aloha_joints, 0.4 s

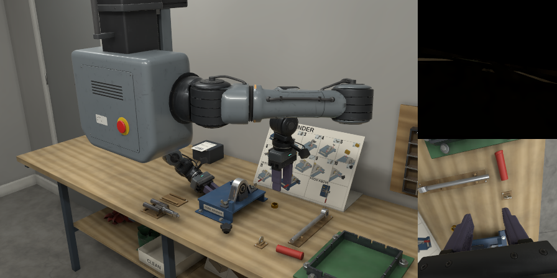R joints 88 53 -100 123 -81 -7 70, 379 -239 208, 0 0 -100, -100 -1 0, 52. L joints 52 36 -108 60 0 51 -137, 470 117 13, 0 -93 -36, 100 0 0, 25. Torso joints 568. Base. Camera -702 -908 818, 70 63 -34, 67 -75 -3
[0.905, 0.623, -1.885, 1.048, 0.005, 0.891, -2.385, 0.26, 1.537, 0.921, -1.744, 2.153, -1.410, -0.128, 1.218, 0.55, 0.568, 0.000, 0.000, 0.000]

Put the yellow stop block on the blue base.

[0.905, 0.664, -1.894, 1.015, 0.012, 0.962, -2.393, 0.20, 1.537, 0.921, -1.744, 2.153, -1.411, -0.128, 1.218, 0.55, 0.568, 0.000, 0.000, 0.000]
